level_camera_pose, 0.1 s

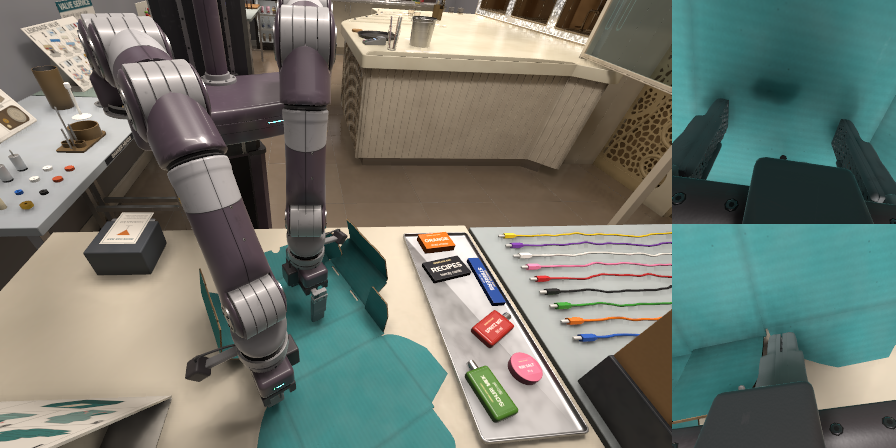R -71 548 212, 5 100 -8, 51 -9 -85, 0. L -33 566 423, 0 100 0, -51 0 86, 94. Base. Camera 581, 4 64 77, 100 -6 0
R482637303505600492551491415000 L492642356500600500449500586094 B500500500

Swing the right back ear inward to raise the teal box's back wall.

R482637303505600492551491415005 L492644356500600500449500586094
